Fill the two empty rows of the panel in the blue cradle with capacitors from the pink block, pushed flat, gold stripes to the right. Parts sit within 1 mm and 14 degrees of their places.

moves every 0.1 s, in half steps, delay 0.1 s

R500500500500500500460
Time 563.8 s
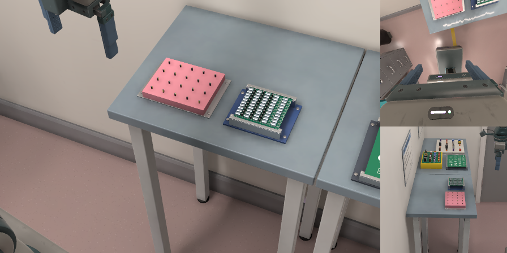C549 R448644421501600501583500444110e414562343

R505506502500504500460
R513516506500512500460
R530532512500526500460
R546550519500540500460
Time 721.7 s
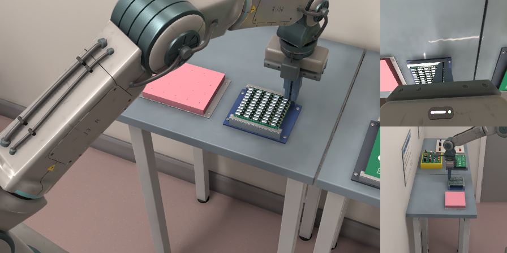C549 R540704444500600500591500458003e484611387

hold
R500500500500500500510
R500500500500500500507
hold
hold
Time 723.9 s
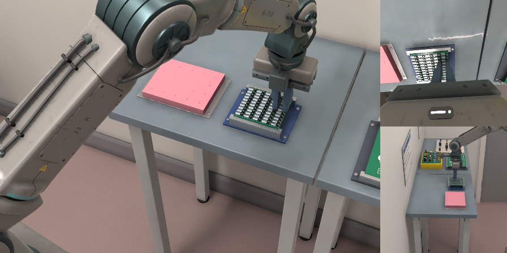C549 R534704437501600500591500458009e481603381

R500494500
R497492493
R492492479
R488502475
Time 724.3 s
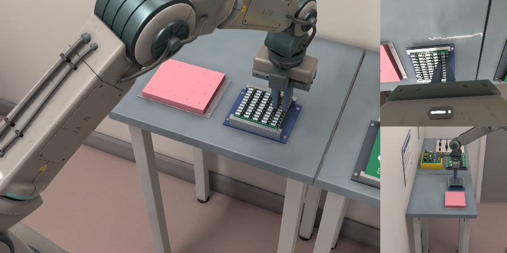C549 R534703436501600500591500458009e481602381

R492508484
R497512497
hold
R500502500
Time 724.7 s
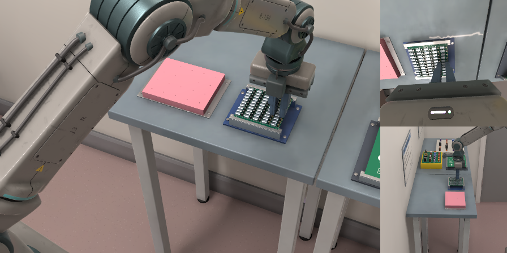C549 R533704433501600500591499458009e480600379

R500494500
R496492491
R488492475
R483502468
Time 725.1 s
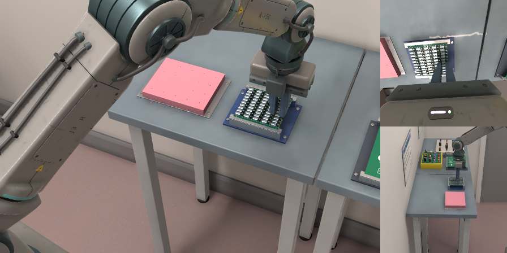C549 R533703433500600500591500458009e480600379

R490508480
R498512494
hold
R500502500
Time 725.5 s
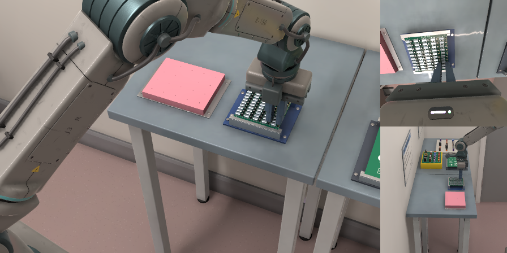C549 R531704429501600500591499458009e479597377

R500496500500502500500
R500484500
R500470500
R500470500
hold
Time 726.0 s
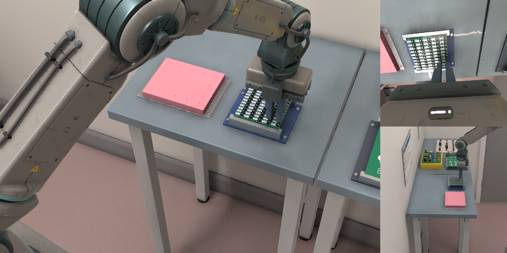C549 R530702429501600500590499457009e478596376

R500496500
hold
hold
R500452500500500500540
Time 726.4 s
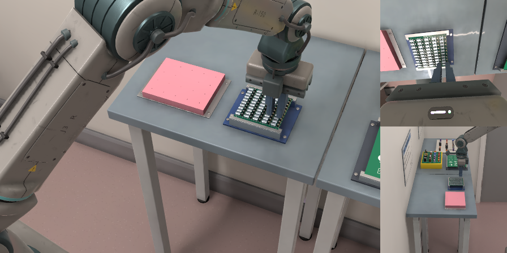C549 R531699429501600500590499457009e477595376

R500404500500500500540
R500380500502500499540
R500400500500500500540
R503440501498500501540
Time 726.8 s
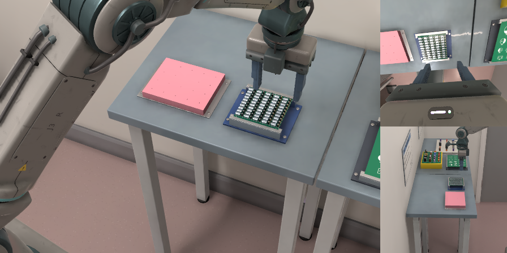C549 R530682428501600501590500457082e473589373

R500476500498498501521
hold
R500502500500500500500
hold
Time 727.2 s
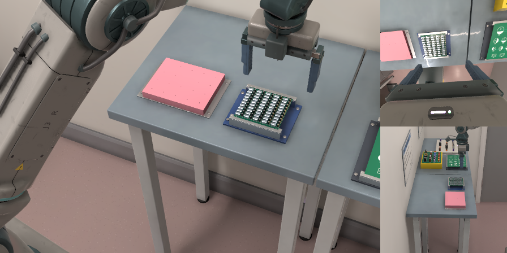C549 R531677429501600500591499458110e471587372

hold
hold
hold
hold
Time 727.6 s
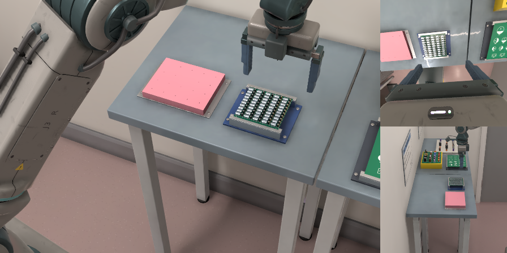C549 R530677429501600500590499457110e471587372

hold
hold
hold
hold
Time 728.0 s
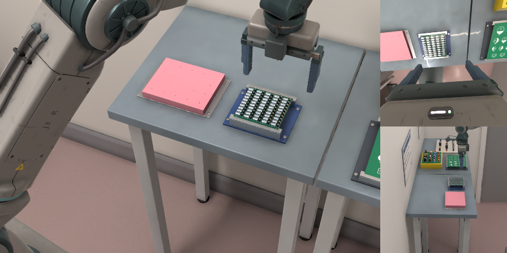C549 R530677429501600500590499457110e471587372

done
